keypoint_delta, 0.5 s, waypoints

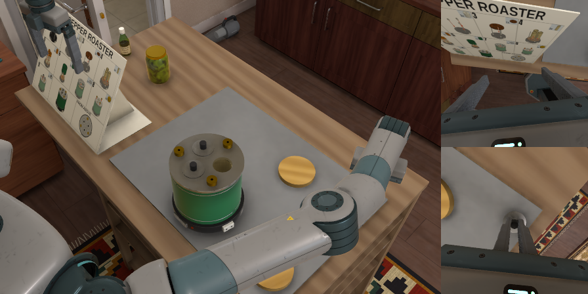R 396 1021 715, 0 100 0, 92 0 -38, 16. L -451 758 997, 0 100 0, 84 0 -54, 128. Base. Camera 1056, -1 75 66, 100 1 0

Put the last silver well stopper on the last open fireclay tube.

R446386498506500498497500501 L500500500 B500500500
